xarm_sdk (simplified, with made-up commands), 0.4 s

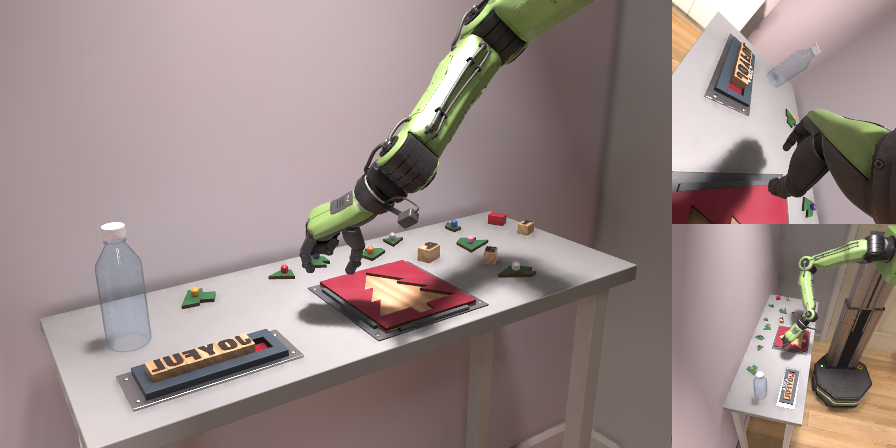R 268 -563 77, -19 -31 -93, 75 -66 6, 30, tips 15 15 124, 14 78 126, 6 43 74, -10 40 66. Base. Camera 913 170 491, -63 -70 -33, -74 67 -3
arm.set_servo_cartesian([268.4, -563.5, 77.2, 176.1, 20.7, 47.2])
arm.set_gripper_position(270)
arm.move_thumb(15.0, 15.2, 124.5)
arm.move_index(14.5, 78.2, 125.5)
arm.move_middle(6.0, 43.3, 74.2)
arm.move_ring(-10.3, 40.4, 66.2)
base.move(0.0, 0.0, 0.0)

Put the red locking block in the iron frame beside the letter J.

arm.set_servo_cartesian([268.6, -563.7, 77.5, 176.0, 20.7, 47.2])
arm.set_gripper_position(269)
arm.move_index(14.4, 78.0, 125.5)
arm.move_middle(5.8, 43.6, 73.5)
arm.move_ring(-10.4, 40.4, 65.8)
base.move(-111.4, 0.0, 0.0)
